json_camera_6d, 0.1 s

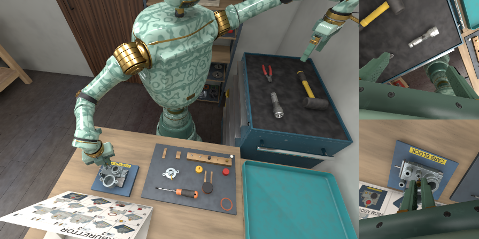R -326 194 770, 1 60 80, 92 -31 22, 9. L 535 -270 691, 0 60 80, -80 48 -36, 110. Base. Camera 867, 0 -60 -80
{"right": {"position": [-0.326, 0.194, 0.770], "rotation": [-0.384, -0.736, 0.558, 0.923, -0.312, 0.224], "gripper": 0.009}, "left": {"position": [0.535, -0.270, 0.691], "rotation": [0.606, 0.633, -0.481, -0.796, 0.484, -0.364], "gripper": 0.110}, "base": [0.000, 0.000, 0.000]}

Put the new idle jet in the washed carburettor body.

{"right": {"position": [-0.327, 0.195, 0.771], "rotation": [-0.383, -0.737, 0.558, 0.924, -0.311, 0.223], "gripper": 0.000}, "left": {"position": [0.535, -0.270, 0.691], "rotation": [0.606, 0.634, -0.481, -0.796, 0.484, -0.364], "gripper": 0.110}, "base": [0.000, 0.000, 0.000]}
